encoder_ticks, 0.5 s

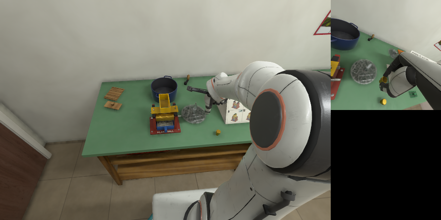R joints 13 0 130 -39 19 39, 559 -131 153, 0 -1 -100, 89 -46 1, 9, tips 22 46 176, 23 87 177, 9 64 89, -14 61 80, -31 59 72. Torso joints 502. Base. Head -5 48. Camera 19 149 767, 67 -6 -74, -9 -100 0
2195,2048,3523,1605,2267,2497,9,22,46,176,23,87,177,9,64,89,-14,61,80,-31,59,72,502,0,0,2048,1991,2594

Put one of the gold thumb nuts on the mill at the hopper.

2120,2015,3489,1988,2304,1974,0,24,58,172,24,75,173,9,63,89,-15,61,79,-30,59,73,502,0,0,2048,1991,2594
